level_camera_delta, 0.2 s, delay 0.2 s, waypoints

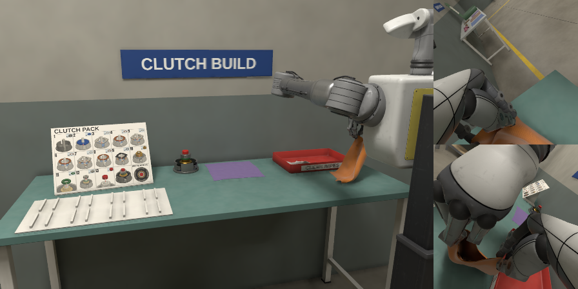R 686 368 1604, -9 100 -2, -97 -9 -23, 0, tips 17 42 134, 25 57 135, 7 57 134, -11 46 61. L 712 365 1513, -9 100 2, -97 -8 -24, 0, tips 17 -42 136, 26 -50 134, 7 -51 135, -11 -46 60. Base. Camera 564, 0 25 97, 100 0 0

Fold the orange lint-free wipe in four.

R524526509500500497500t500508497i499496498m499497499r500500500 L525526507501500497501t502484495i499504498m499505497r500501500 B500499500
